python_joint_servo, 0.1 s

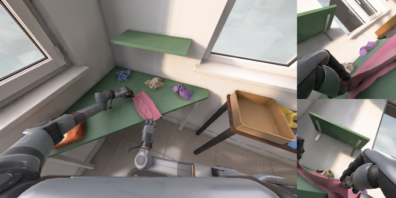R joints 9 20 -78 86 -83 -91 123, 422 2 818, 86 -7 -51, 48 -26 84, 0, tips 15 49 123, 24 55 126, 6 50 125, -13 48 121. L joints 37 44 -62 57 -8 44 56, 646 134 815, 31 -55 -77, -32 70 -63, 0, tips 15 -43 123, 24 -51 125, 6 -51 127, -13 -47 121. Torso joints 657. Base. Head 0 50. Camera 127 0 1406, 64 0 -77, 0 -100 0
right.servo_j([0.157, 0.348, -1.364, 1.497, -1.442, -1.581, 2.141])
right.gripper.move(0.000)
right.move_thumb(0.015, 0.049, 0.123)
right.move_index(0.024, 0.055, 0.126)
right.move_middle(0.006, 0.050, 0.125)
right.move_ring(-0.013, 0.048, 0.121)
left.servo_j([0.642, 0.768, -1.085, 1.003, -0.135, 0.764, 0.973])
left.gripper.move(0.000)
left.move_thumb(0.015, -0.043, 0.123)
left.move_index(0.024, -0.051, 0.125)
left.move_middle(0.006, -0.051, 0.127)
left.move_ring(-0.013, -0.047, 0.121)
torso.move(0.657)
base.move(0.000, 0.000, 0.000)
head.move(0.001, 0.881)

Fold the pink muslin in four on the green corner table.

right.servo_j([0.158, 0.360, -1.362, 1.490, -1.446, -1.580, 2.160])
right.move_thumb(0.020, 0.076, 0.110)
right.move_index(0.022, 0.034, 0.117)
right.move_middle(0.006, 0.041, 0.120)
right.move_ring(-0.012, 0.048, 0.121)
left.servo_j([0.643, 0.763, -1.086, 0.996, -0.134, 0.765, 0.970])
left.move_thumb(0.021, -0.070, 0.109)
left.move_index(0.023, -0.034, 0.117)
left.move_middle(0.006, -0.039, 0.120)
left.move_ring(-0.013, -0.048, 0.121)
